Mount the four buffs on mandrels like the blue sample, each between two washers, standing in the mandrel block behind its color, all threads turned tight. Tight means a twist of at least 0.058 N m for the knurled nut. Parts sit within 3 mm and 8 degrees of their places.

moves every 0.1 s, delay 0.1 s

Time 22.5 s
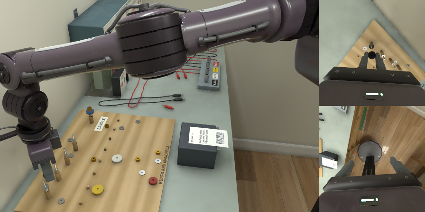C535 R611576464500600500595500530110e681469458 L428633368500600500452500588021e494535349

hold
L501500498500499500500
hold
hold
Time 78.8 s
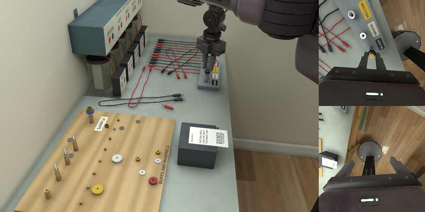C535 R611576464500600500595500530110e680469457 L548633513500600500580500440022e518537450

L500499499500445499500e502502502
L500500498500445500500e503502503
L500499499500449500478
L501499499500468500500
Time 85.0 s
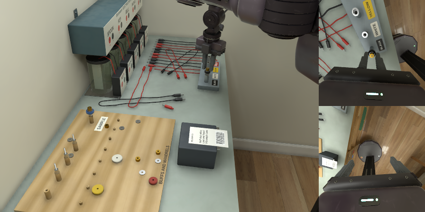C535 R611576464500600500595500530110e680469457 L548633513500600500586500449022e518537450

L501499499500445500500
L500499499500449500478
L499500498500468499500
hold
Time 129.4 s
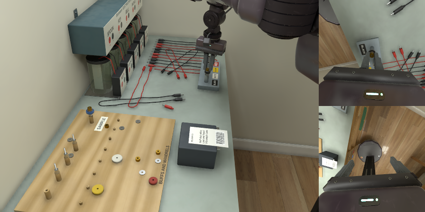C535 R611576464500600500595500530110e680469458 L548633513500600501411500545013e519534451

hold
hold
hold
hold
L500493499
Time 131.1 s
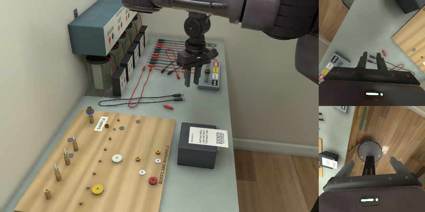C535 R611576464500600500595500530110e680469458 L525626467499600500415500448027e487532410

L473505445499467500500
L474506445499466500500
L474507446500467500500
L474507446500467500500
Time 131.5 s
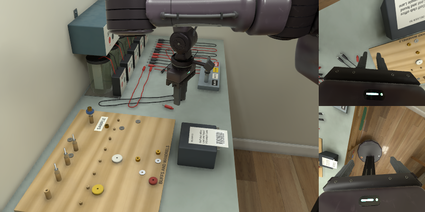C535 R611576464500600500595500530110e680469458 L513629442500600500452500412027e484534380

L474508446499466500500
L474509446499467500500
L474511447500467501500e529499446
L475512448500468501500e531500453
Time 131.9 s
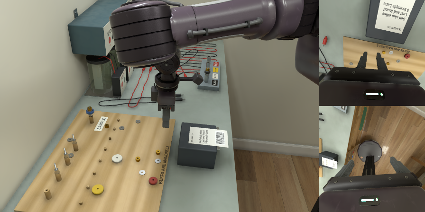C535 R611576464500600500595500530110e680469458 L501633418500600500502500400027e493535352

L476513450500469500500e530499462
L479514455500472500500e525498472
Re499500500 L483514464500476500500e518500482
L487514473500481500500e512502489
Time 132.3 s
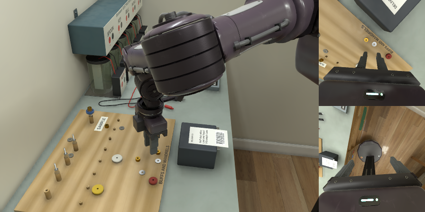C535 R611576464500600500595500530110e681470458 L490639396500600500548500412027e506534334

L491514480500485500500e506501495
L496512489499490500500e500503500
L499508495499494501500
hold
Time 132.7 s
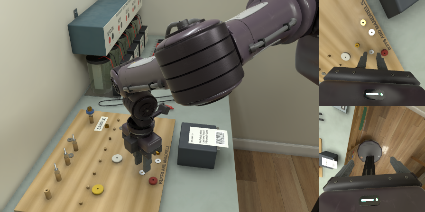C535 R611576464500600500595500530110e680469458 L486645387501600499567499426027e509535331

hold
hold
hold
hold
hold
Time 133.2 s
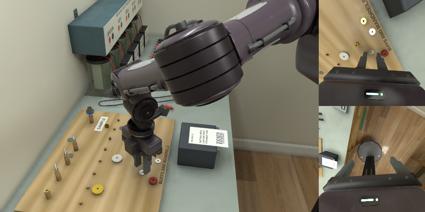C535 R611576464500600500595500530110e680469458 L486646387500600499569499428027e509535331

hold
L502499501
hold
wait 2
L500503500501500500500
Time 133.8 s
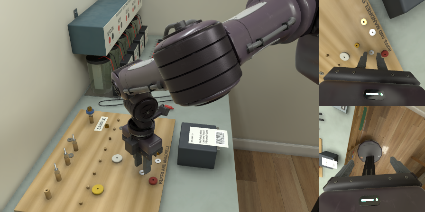C535 R611576464500600500595500530110e680469458 L486646387500600499569499427027e509535331

L500507501
L501510500
L501510499
L501507500
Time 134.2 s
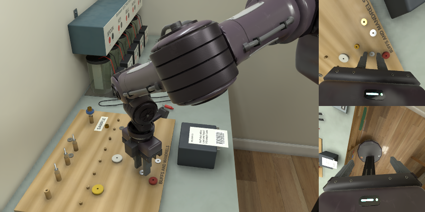C535 R611576464500600500595500530110e680469458 L486649388500600500569500427027e508536332

L501504500
hold
hold
hold
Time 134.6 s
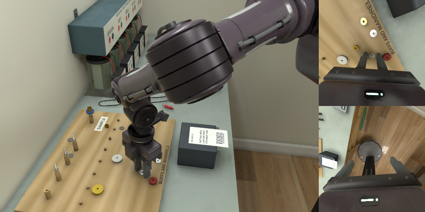C535 R611576464500600500595500530110e680469458 L485651388500600500569500427027e507536333

L501501499500500500473
hold
hold
hold
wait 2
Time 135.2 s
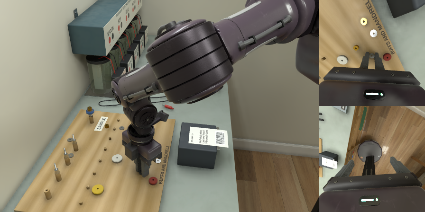C535 R611576464500600500595500530110e680469458 L485651388500600500569500427016e506536333

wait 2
L502495499
L501488499500498500500
L498480498500491500500e509501492
L494476498500481500500e510502490
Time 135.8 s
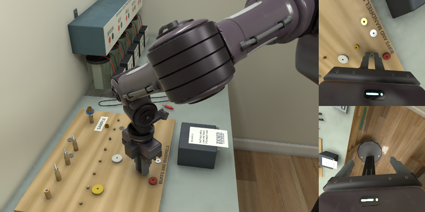C535 R611576464500600500595500530110e680469458 L485649388500600500570500428016e507535332

L484477497500469500500e506503494
L474481496500459500500e501508500
L468486496500454500500e497509503
L466489496500454500500e492504507
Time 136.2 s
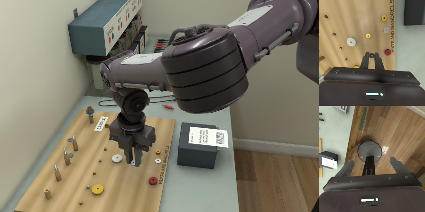C535 R611576464500600500595500530110e680469458 L478640387500600500594500466016e511538329

L466490496500454500500e488498511
L466490495500453500500e487497512
L466492495500453500500e484493515
L466493495500454500500e484497516
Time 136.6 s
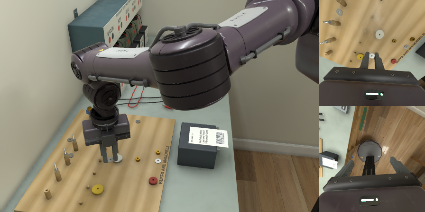C535 R611576464500600500595500530110e680469458 L462635385500600500593500536016e507538333

L465494496500454501500e486503516
L465495495500453501500e486499517
L466496495500454500500e482491522
L467497495500456500500e481494524
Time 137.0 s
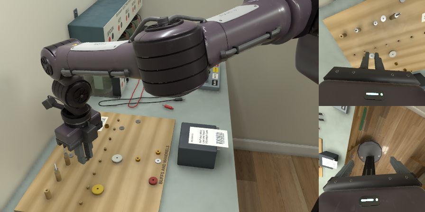C535 R611576464500600500595500530110e680469458 L446633383500600500546500589016e500537340

L470498496500461500500
L475499496500465501500
L480500497500472501500
L485501497500479500500
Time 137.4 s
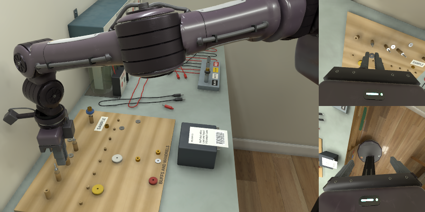C535 R611576464500600500595500530110e681469458 L432633381500600500486500599016e494536350

L491502498500486500500
L496502499500492501500
L500501499500496501500
hold
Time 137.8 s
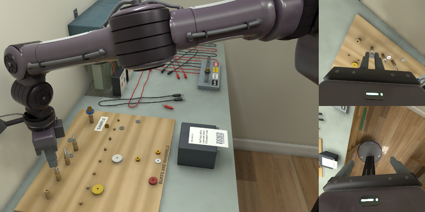C535 R611576464500600500595500530110e681469458 L427634380500600500463500593016e491536354

hold
hold
hold
hold
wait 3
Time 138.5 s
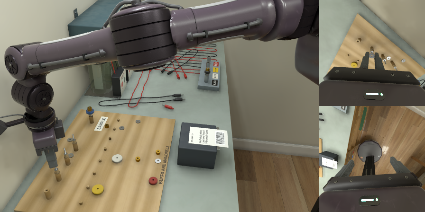C535 R611576464500600500595500530110e681469458 L427634380500600500462500593016e491536354

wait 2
L502500500
L502501500
L501502500
L501502500
L502502499
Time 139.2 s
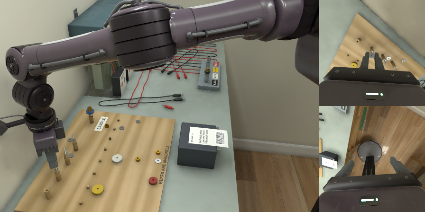C535 R611576464500600500595500530110e681469458 L427635381500600500462499593016e491536355

L502502499
L502503499
L501504499
L501505499
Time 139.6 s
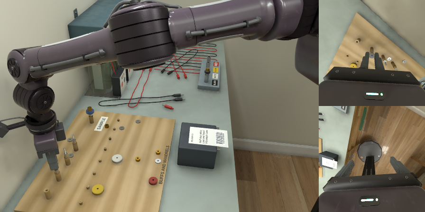C535 R611576464500600500595500530110e681469458 L427637381500600500462500593016e491536355

L502504500
L502504500500500500500
L502504499
L501504499
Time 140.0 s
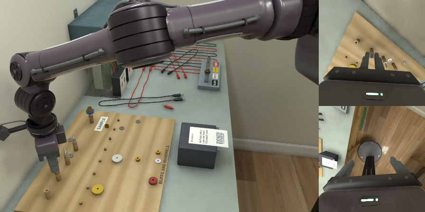C535 R611576464500600500595500530110e681469458 L427639381500600500462500593016e490536357

L501502500
L502500500500500500525
hold
hold
